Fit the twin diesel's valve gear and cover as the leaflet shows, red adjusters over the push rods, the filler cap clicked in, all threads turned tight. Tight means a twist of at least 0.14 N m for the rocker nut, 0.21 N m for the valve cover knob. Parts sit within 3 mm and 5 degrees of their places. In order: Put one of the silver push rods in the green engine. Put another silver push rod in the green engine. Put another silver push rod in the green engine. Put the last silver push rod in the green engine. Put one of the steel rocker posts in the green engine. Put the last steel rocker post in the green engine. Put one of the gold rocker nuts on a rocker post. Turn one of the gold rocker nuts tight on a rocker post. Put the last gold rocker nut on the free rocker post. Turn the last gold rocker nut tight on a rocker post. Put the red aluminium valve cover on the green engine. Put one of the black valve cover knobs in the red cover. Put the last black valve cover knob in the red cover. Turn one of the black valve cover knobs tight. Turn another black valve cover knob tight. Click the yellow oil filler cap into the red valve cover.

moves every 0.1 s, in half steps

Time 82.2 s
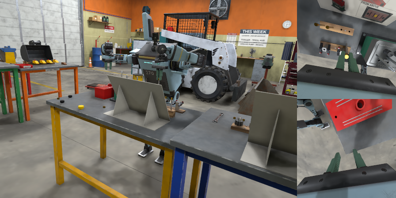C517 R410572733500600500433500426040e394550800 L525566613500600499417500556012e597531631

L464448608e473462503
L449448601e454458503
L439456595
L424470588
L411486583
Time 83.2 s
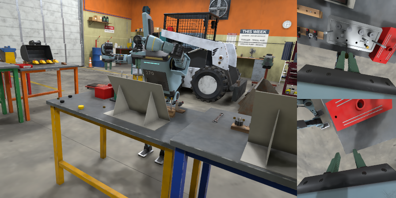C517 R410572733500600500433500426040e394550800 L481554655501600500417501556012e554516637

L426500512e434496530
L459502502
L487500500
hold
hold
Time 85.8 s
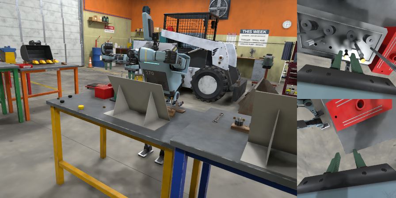C517 R410572733500600500433500426040e394550800 L472581659500600501417500556033e545529637

hold
L503484499
L506458494
L518434479
L536424458
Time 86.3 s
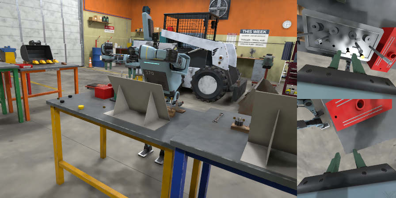C517 R410572733500600500433500426040e394550800 L473573657500600501417500556034e548526637

L554426438
L564436427e564474487
L568456420e570480487
L572476415e571496485
L577492415499498497500
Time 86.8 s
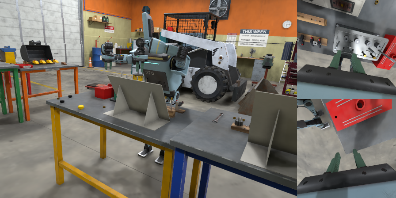C517 R410572733500600500433500426040e394550800 L490559638499600501417499556034e566521633

L577502413
L575514414
L574532416
L571548419e563526495
L570554421
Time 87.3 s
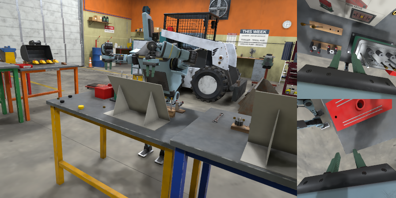C517 R410572733500600500433500426040e394550800 L510565614500600500417500555034e584527630

L570552421
L571552419
L571554419
L570556421e535526502
L563556431e527522501
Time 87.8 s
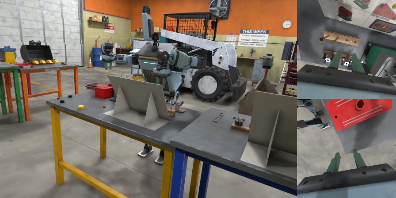C517 R410572733500600500433500426040e394550800 L529580593500600500417500555034e596536629

L548554449e519518500
L528556469
L512556485
L504544495
hold
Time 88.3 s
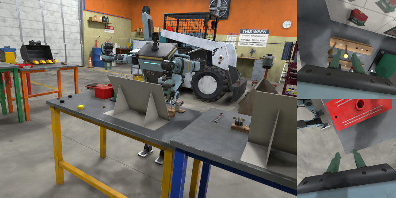C517 R410572733500600500433500426040e394550800 L537594585500600500417500555034e599542630

hold
hold
hold
L500500500500500500466
hold
